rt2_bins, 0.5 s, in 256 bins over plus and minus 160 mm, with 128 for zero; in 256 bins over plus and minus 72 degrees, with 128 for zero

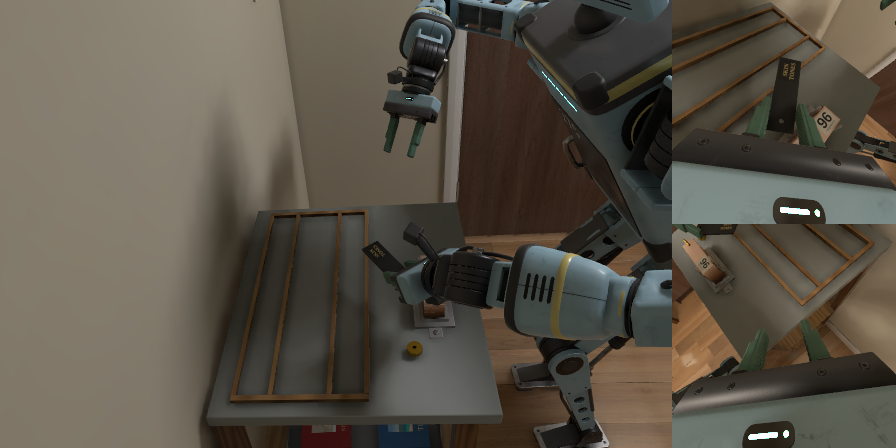R 461 -96 128, 37 54 -75, 82 -58 -2, 46. L 511 242 85, 38 -73 -56, -88 -47 2, 35. Base. Camera 607 932 754, 1 -78 -62, -99 6 -9

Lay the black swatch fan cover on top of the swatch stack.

0 128 128 128 128 128 128 149 104 141 135 127 127 92 255 128 128 128
